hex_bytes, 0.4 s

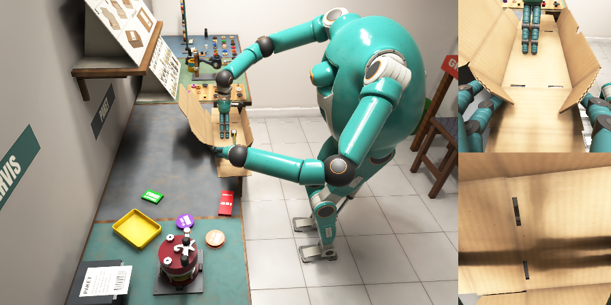R -20 841 1216, -1 100 -1, 4 -1 -100, 126, tips 0 -102 125, 12 102 128, -12 103 128. L 14 788 970, -9 57 81, 100 3 9, 110, tips 0 66 147, 12 -72 144, -12 -50 151. Base. Camera 838, 0 63 77, 100 0 0

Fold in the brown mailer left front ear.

8008008008008008000008008008008008008008008008008627FD84983280882D73B8006F880A8008EE8488008A47CA800800800
